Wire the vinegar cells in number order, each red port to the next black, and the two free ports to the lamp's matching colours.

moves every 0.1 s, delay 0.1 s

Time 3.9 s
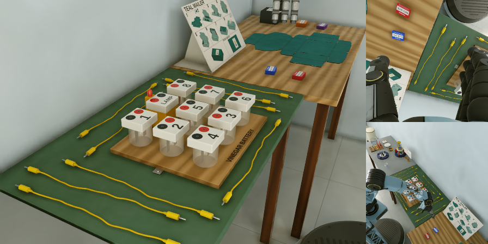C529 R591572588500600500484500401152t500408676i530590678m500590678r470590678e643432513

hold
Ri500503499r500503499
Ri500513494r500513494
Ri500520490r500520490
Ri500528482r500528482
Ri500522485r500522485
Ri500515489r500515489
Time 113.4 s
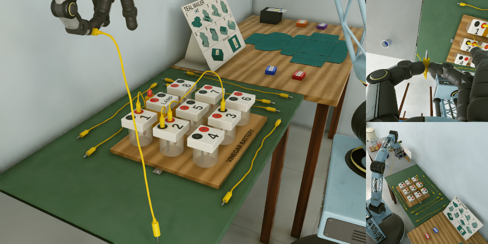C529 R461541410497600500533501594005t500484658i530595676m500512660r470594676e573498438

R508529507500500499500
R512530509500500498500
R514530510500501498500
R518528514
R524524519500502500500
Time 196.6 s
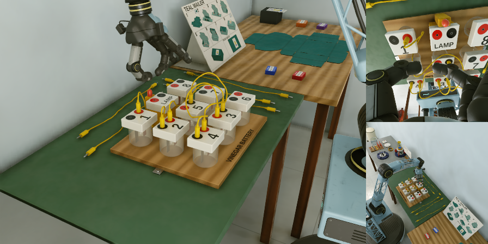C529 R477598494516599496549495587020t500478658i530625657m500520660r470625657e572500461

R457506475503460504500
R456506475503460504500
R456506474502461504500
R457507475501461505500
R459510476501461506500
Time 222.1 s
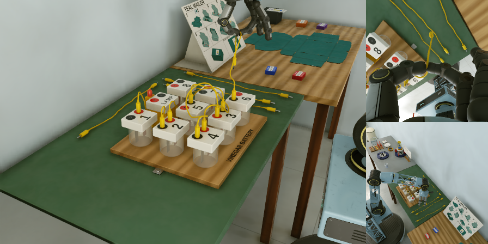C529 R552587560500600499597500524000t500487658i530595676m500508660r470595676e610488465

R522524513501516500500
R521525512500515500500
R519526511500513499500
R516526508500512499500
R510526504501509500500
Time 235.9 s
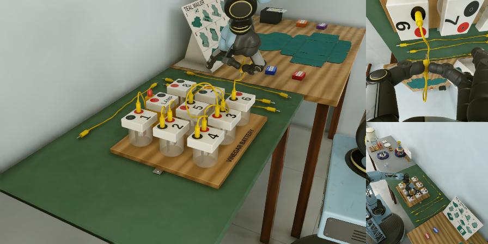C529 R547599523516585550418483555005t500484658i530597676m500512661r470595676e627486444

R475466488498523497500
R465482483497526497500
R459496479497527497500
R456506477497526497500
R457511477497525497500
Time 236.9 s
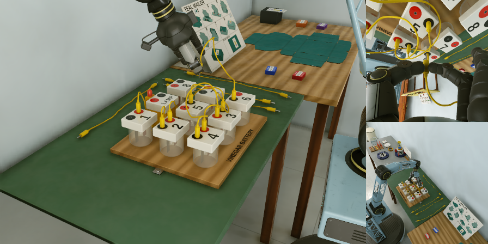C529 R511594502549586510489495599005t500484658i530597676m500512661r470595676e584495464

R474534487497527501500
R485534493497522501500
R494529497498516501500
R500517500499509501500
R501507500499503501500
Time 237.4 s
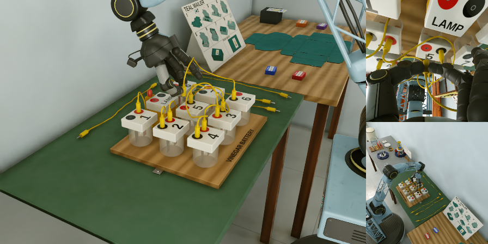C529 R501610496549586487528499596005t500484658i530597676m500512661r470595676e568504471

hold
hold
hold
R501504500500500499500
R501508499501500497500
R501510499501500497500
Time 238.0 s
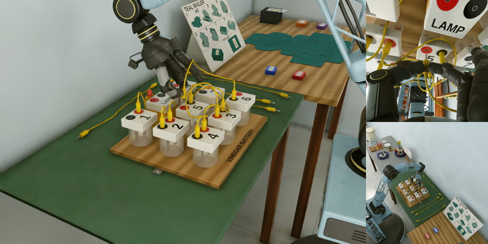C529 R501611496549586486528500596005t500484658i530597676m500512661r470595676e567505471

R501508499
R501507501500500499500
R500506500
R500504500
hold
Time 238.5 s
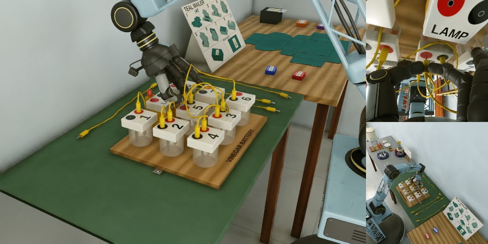C529 R502615496551585487528498596005t500484658i530597676m500512661r470595676e565506472

R500501500
hold
hold
Rt500511493i500501499m500482489r500501500
Rt500517489m500473481r500503499
R501503500t500520487m500469477r500502499
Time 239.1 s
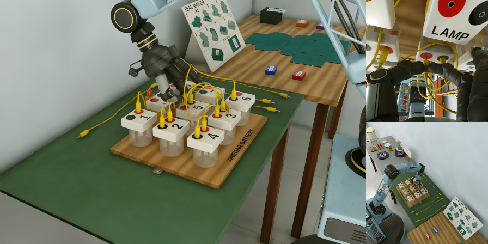C529 R502615496551585487528498596005t500484658i530597675m500512661r470596676e565506472

R501506500t500521486i500499500m500469476r500499500e500501504
R501508500i500498501
R501508500m500468476
R501505500i500498501
hold
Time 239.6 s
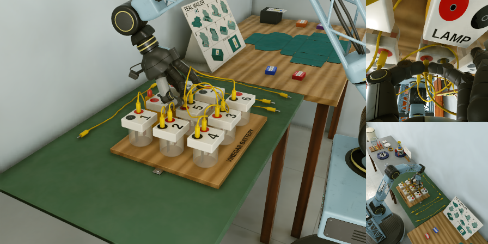C529 R502617496551585487528498596005t500484658i530596676m500512661r470595676e565506473

hold
R501503500t500521486m500469476
R501502500t500515490i500508496m500476483r500508497
R502501500501500501500t500504496i500519490m500493494r500516491
R502499500501500504500t500497499i500523486m500505499r500522487
R503494500503500511500t500495500i500518487m500507500r500520487
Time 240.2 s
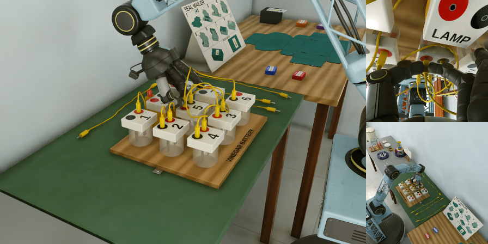C529 R502617496550585487528498596005t500484658i530602673m500512660r470605671e565506473

R504489500504500517500t500494500i500523482m500508500r500514490
R506485501506500519500t500495501i500527478m500505501r500509493
R505487501505501518500i500521483m500501500
R503492499503500511500t500499500i500508493r500505496
R501497500502500504500t500501500r500503497
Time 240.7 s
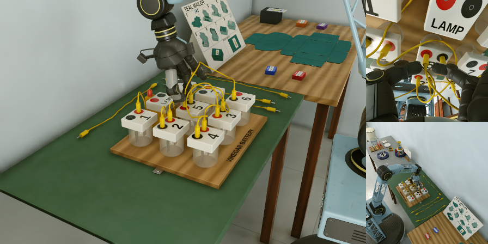C529 R504612495524597493528500596018t500478658i530627655m500519660r470623658e585495465

R499501501501500501500i500498502
R500500500
hold
hold
Rt500501500m500498500
Rt500505500m500495500
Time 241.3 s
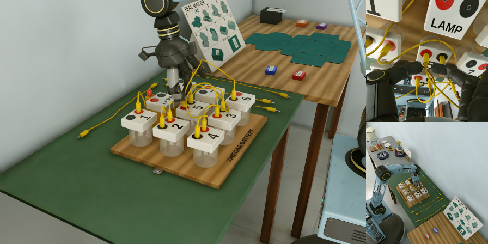C529 R503612495523597494528500596016t500479658i530625657m500518660r470625657e585495465

hold
Rm500495500
Rt500504500m500495500
Rm500495500
Rt500504500m500495500
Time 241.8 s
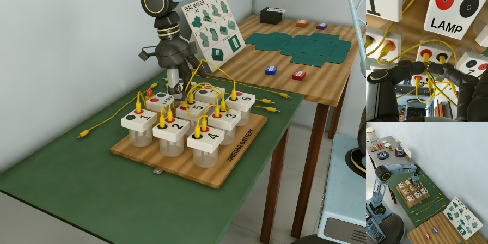C529 R503612495523597494528500596003t500485658i530625657m500511660r470625657e585495465

Rt500504500m500495500
R500501500t500499500m500495500
R501505500t500503498i500499501m500494497r500499501
R501510500i500498502r500496503
R501513499t500505498i500497503m500494497r500495505
R502515499i500497503m500493497r500494505
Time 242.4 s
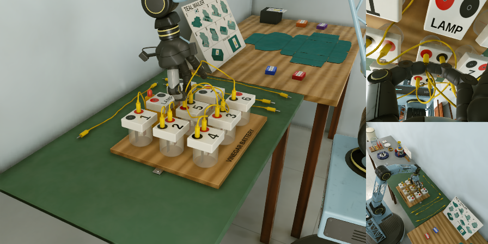C529 R503613495523597494528500596001t500485657i530624658m500509660r470623659e585495465

R502512499t500505498i500497503m500492496r500495504
Rt500506499i500497502m500490497
R502511500t500506499i500498502r500496503
Ri500498501m500489497
Rt500506499i500497503r500497502
R502509500t500503500i500499501m500493498r500501499
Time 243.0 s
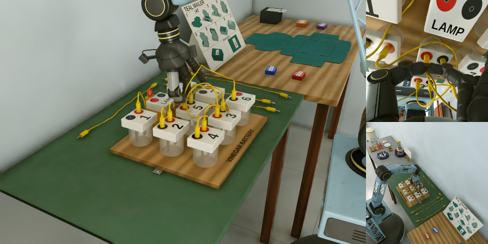C529 R503614495523597494527500596001t500486656i530618663m500510658r470615665e585495465

R502507500t500497501i500504497m500503500r500507495
R502506500t500492502i500507494m500509502r500510492
R502504500t500491502m500510502r500508493
R502501500t500490503m500512503
R502498500t500494502m500509502r500505496
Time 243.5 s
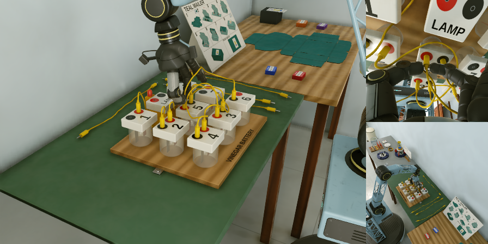C529 R503615495523597494527500596015t500479657i530624658m500517659r470620661e585495465

R501496501t500498501m500508502r500505496
R500495501t500501500
R499490500
R496484498m500499500
R492480487m500496499
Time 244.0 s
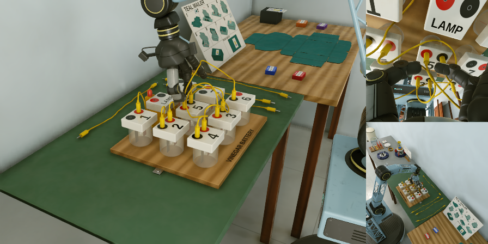C529 R503611495523597494528500596024t500477658i530624657m500525661r470625657e585495465

R489480477
R489483472
R491488476m500498500
R495494486
hold
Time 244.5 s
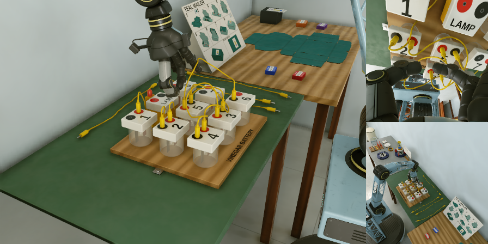C529 R498603484523597494528499596019t500478658i530624657m500520660r470625657e587494461

R500500500
hold
hold
hold
R490495501
R478489503
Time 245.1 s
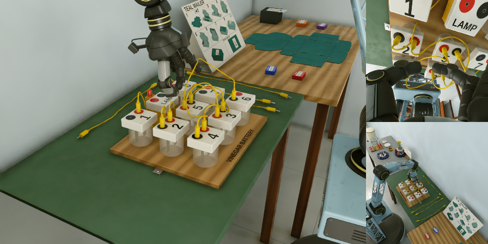C529 R498603484523597494528500596019t500478658i530624657m500520660r470625657e586494461

R469483504
R469480507501501501500
R479484523503503503500
R493494540504505504500
R502508553504505505500
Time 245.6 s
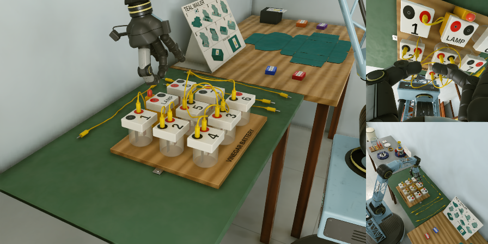C529 R485594491521598496530498595019t500478658i530624657m500520660r470625657e578497464

R503519557503504504500
R503524558503503503500e494507522
R503525558503503503500
R504524558504503503500
R503525557504503503500
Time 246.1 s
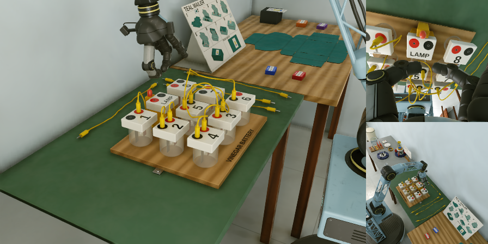C529 R486603517515599499536495593019t500478658i530624657m500520660r470625657e576500473

R503525558504503503500
R503524558504503503500
R503525558504503503500
R503525557504503503500
R503525558504503503500
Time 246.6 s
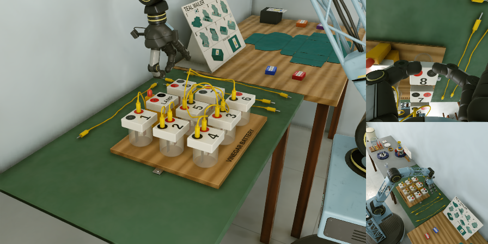C529 R487617551511599504542492590019t500478658i530624657m500520660r470625657e568509488

R502524558504503503500
R503524557504503503500e492521531
R503523554504503503500
R502519544503502502500
R500514531503501502500
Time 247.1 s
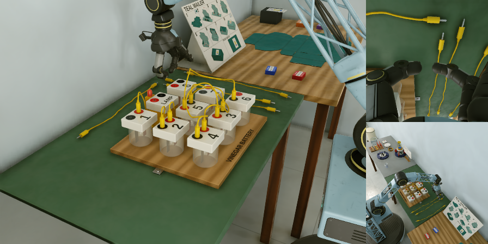C529 R488629578507599508547489588019t500478658i530624657m500520660r470625657e564518500

R500507516
R501502506
hold
hold
R501509501
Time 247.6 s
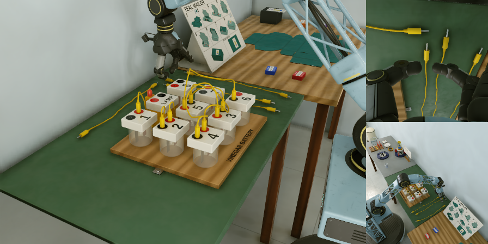C529 R488632586506599511548488587019t500478658i530624657m500520660r470625657e563522504

R501518502500501500500
R502526502
R501526502
R501522502
R501515502
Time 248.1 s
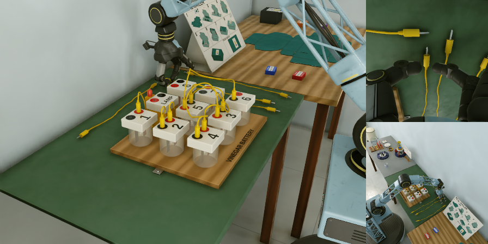C529 R489642587506599511549488586019t500478658i530624657m500520660r470625657e560525506

R501507501
hold
R500502500
Rt500499501
Rt500500501m500498500
Rt500503501m500495500
Rt500504501m500495500
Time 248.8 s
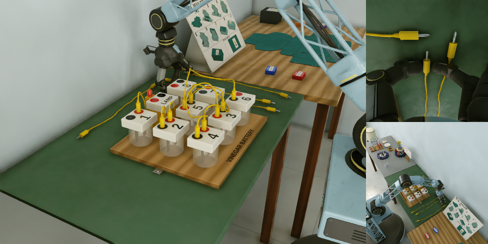C529 R489645587505599511549488586018t500479657i530624657m500519660r470625657e560526507

Rm500495500
Rt500503501m500495500
Rt500503501m500495500
Rt500498501m500499500
Rt500501499i500499501m500495497r500498502
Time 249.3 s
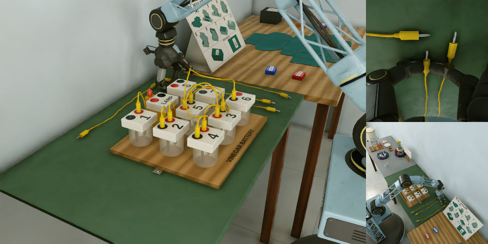C529 R489645587505599511549488586008t500483658i530624657m500514661r470625657e560526507

Rt500504497i500495504m500491494r500494505
Rt500507496i500491507m500487492r500493506
Ri500492507m500489494r500492506
R501499500i500492506m500490495r500492506
R501495500t500504499i500492506m500494498r500492506
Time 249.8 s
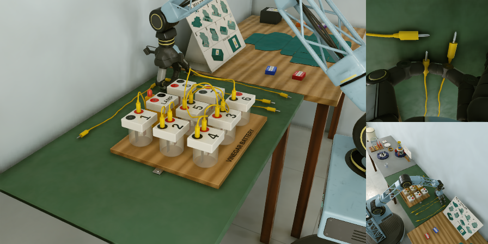C529 R489646588506599511549488586005t500483656i530617664m500511659r470617663e560526507

R501485497500497499500t500502500i500495504m500496499r500492505
R503475491499493498500
R511467480497482494500i500501499r500498501
R519464471495471491500t500504499i500505496m500495498
R524463466495464488500e523475484
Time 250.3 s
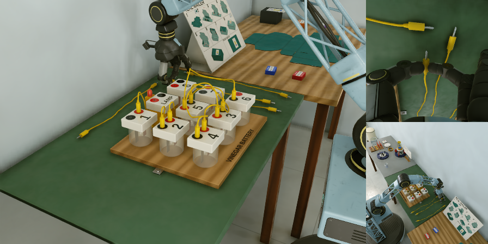C529 R491637584508599510537488592005t500483657i530611668m500511660r470608669e563521504

R525463464496462487500
R525463464498462486500t500505498m500493497
R525464463500462486500
R525466463502462486500t500505497i500503498m500492496r500498501
R524471464503462486500t500506496i500502498m500491495r500497502
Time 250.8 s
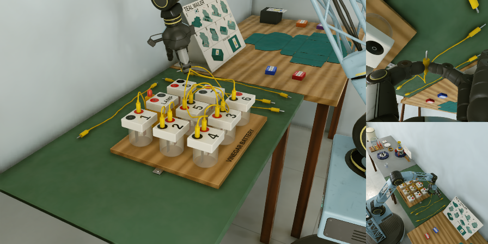C529 R506616564523596518463491592005t500484658i530612667m500512660r470609668e579504487

R521483469505462487500t500507496i500501499m500490494r500496503
R517496474507464488500i500499500m500489494r500495503
R512510483507470491500i500495503m500488494r500495503
R505519491505478494500t500508495i500493505
R501516497502489497500i500492505m500487493r500495502
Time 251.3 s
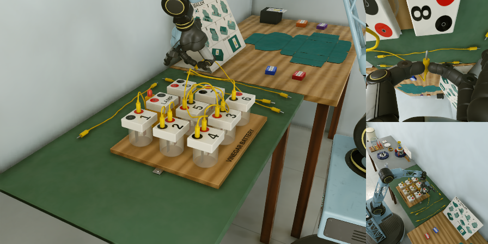C529 R515612551522587543415495553005t500484658i530611668m500511660r470603672e588496474

Rt500509495i500492504m500486492r500495502
R500499500500500500500i500496502r500495502
Ri500495503r500496502
Ri500493503
Ri500494503
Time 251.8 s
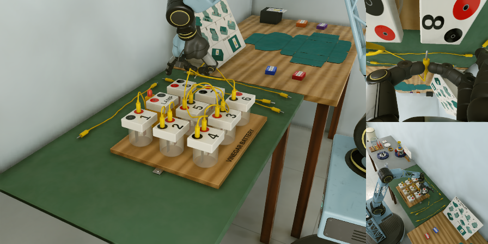C529 R515615551521587545412497547004t500484658i530602673m500511661r470597675e588496474

hold
Ri500498501r500499501
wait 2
R500502500
R501509500
R500516499
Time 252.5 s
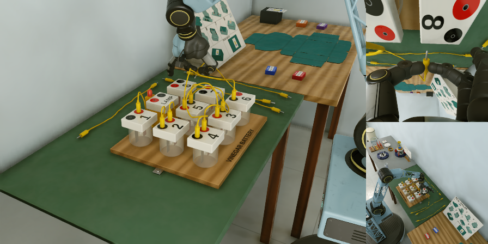C529 R515616551521587545412496547004t500484658i530595676m500511661r470595677e588496474

R499514497
R497507495
R497498493
R496492493
R495490492
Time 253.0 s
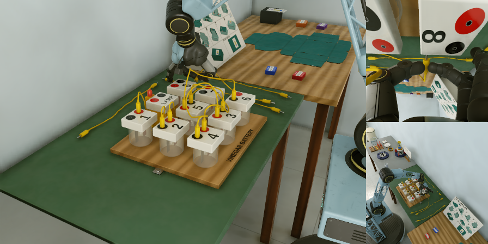C529 R514619549521586546412497547005t500484658i530595676m500512661r470595677e586496474

R494490491
R495492490
R495493490
R495495491
R495497492
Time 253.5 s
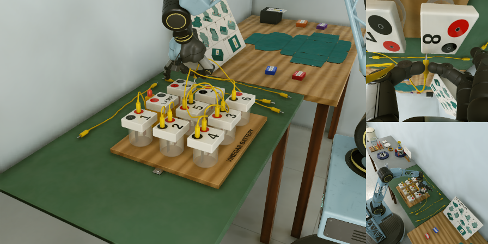C529 R511615544521587546412496547005t500484658i530595676m500512661r470595677e587496472

R498495495t500510494i500499500
R500493499
R501489502t500510495m500484491
R501487502
R501483498
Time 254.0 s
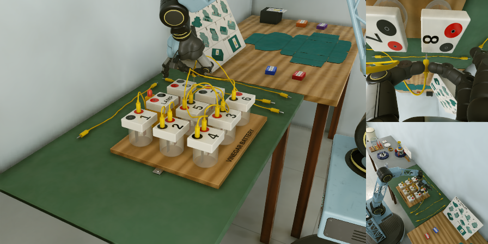C529 R510611543521587545412496547005t500484659i530594676m500512661r470595677e588495470

R502480493
R505477482500498499500
R508477471499497499500
R510481463499497498500
R511490461499497498500
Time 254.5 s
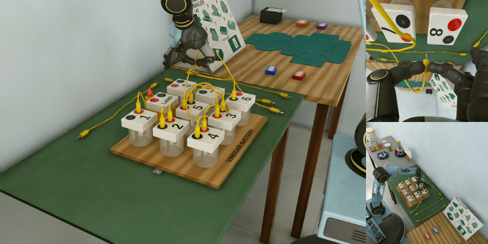C529 R512602536520587546411497545005t500484659i530594676m500512662r470595677e595492465

R509507466499498498500
R507522475499498498500
R503529487
R502524495
R501514499
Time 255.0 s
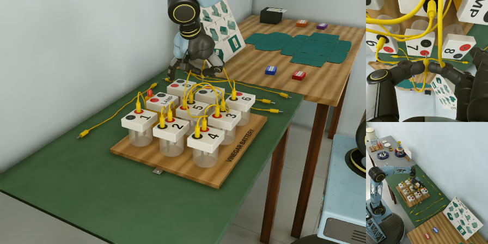C529 R517606521521586546409500541005t500484659i530594676m500512662r470595677e599490460

hold
hold
hold
hold
hold
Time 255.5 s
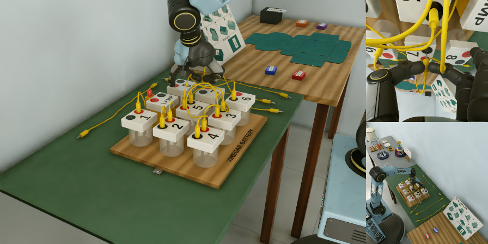C529 R517610521521587545409500541005t500484659i530594676m500512662r470595677e597490460

hold
R500506500503500499500e496501505
R500511500506500498500
R500512500505500498500
R500509500
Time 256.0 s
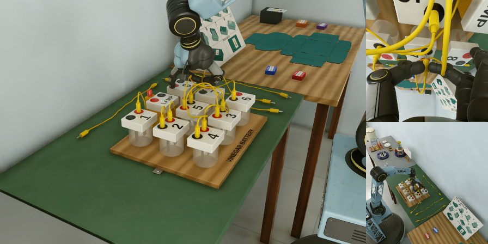C529 R517612521522584549409500542005t500484659i530594676m500512662r470595677e595491462

R500505500
hold
hold
hold
Rt500512493i500502499m500481488r500501499
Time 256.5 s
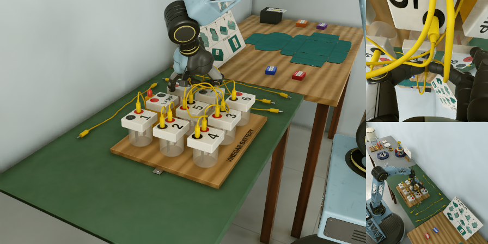C529 R517614521523583550409500541005t500484659i530594676m500512662r470595677e593492462

Rt500518488i500504499m500472480r500503498
R501503501t500521485i500502499m500468475r500502499
R501506501r500501500
R501508501i500498501m500467475r500499501
R501509501r500498501
hold
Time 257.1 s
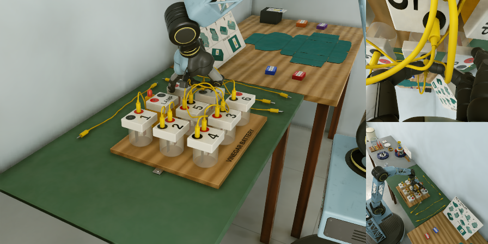C529 R517616521523583550409500541005t500484659i530596675m500512661r470597676e593492463

hold
R500504501
hold
Rm500468475
R500503501t500516489i500507496m500476482r500507496
Rt500504495i500517491m500492493r500517491
R500502501t500496499i500521487m500505498r500521487
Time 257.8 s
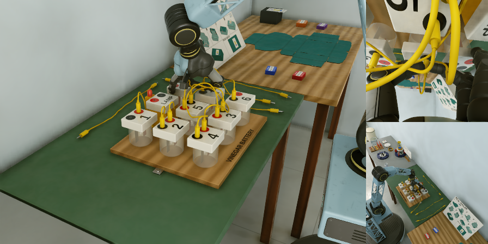C529 R517616521523583551409500541005t500484659i530598675m500512661r470598675e593492463

R500501501499500500500t500495499i500518488m500507499r500519487
R500498501496500502500t500495500i500512491m500509500r500514490
R501494502492500504500t500497500i500510492m500505501r500510492
R502491503487500506500t500499500
R502489504483500508500m500499500
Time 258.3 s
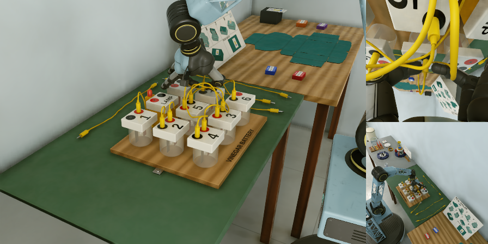C529 R517615522520588544409500541017t500479658i530623659m500519660r470623659e597491463

R502489505482500508500
R501491504485500507500
R500495502492501504500
R500498501497501502500
hold
